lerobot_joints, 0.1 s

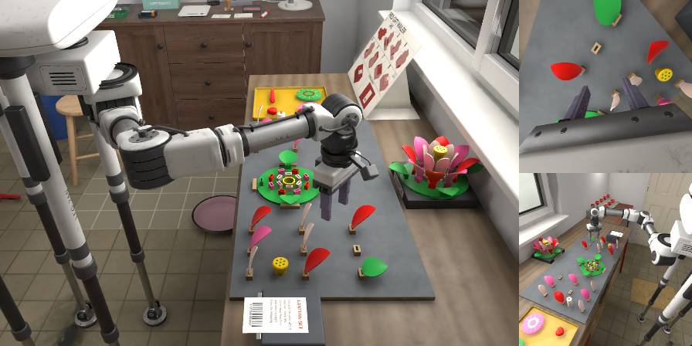R joints 68 101 -87 91 100 -92 63, 753 -202 123, 2 -1 -100, -63 -78 0, 59. Torso joints 532. Base. Camera 628 -945 733, -4 82 -57, 100 3 -3
{"j1.pos": 67.7, "j2.pos": 100.8, "j3.pos": -86.9, "j4.pos": 91.2, "j5.pos": 99.7, "j6.pos": -92.1, "j7.pos": 62.9, "grip.pos": 53, "t1.pos": 532.4, "forward.pos": 0.0, "left.pos": 0.0, "turn_left.pos": 0.0}

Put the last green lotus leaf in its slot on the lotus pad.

{"j1.pos": 64.5, "j2.pos": 99.5, "j3.pos": -87.5, "j4.pos": 79.3, "j5.pos": 98.2, "j6.pos": -93.0, "j7.pos": 37.2, "grip.pos": 53, "t1.pos": 531.9, "forward.pos": 0.1, "left.pos": 0.0, "turn_left.pos": 0.0}
